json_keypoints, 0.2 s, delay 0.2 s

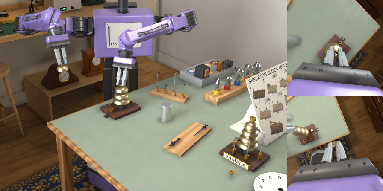R 479 -325 256, 42 15 -89, 34 -94 0, 15. L 525 -57 155, 41 -19 -89, -43 -90 0, 15. Base. Camera 2053 -203 917, -87 15 -47, 15 99 3
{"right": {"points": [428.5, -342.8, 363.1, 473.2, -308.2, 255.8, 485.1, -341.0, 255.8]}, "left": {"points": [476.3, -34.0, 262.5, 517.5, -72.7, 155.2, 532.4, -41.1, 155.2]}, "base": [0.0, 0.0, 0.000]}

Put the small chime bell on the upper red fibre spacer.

{"right": {"points": [428.3, -342.3, 363.3, 475.5, -314.7, 256.0, 482.4, -333.8, 256.1]}, "left": {"points": [476.0, -33.6, 258.8, 520.4, -65.3, 151.4, 528.9, -47.2, 151.4]}}
